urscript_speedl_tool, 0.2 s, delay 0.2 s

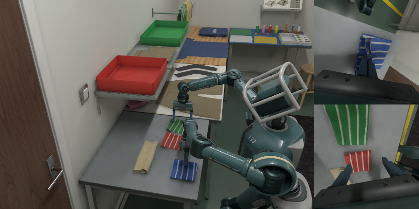R 129 980 1464, -2 98 -20, 99 0 -10, 89. L 127 1069 1182, -13 83 -54, -19 -56 -81, 3. Base. Camera 1095, -1 51 86, 100 3 0

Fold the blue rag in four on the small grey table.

speedl(in_tool([0.000, 0.000, 0.000, 0.00, 0.00, 0.00]), a=5) # right
rq_move(50) # right
speedl(in_tool([-0.001, -0.003, -0.029, 0.00, 0.00, 0.00]), a=5) # left
rq_move(221) # left
set_base([0.000, 0.000, 0.00])
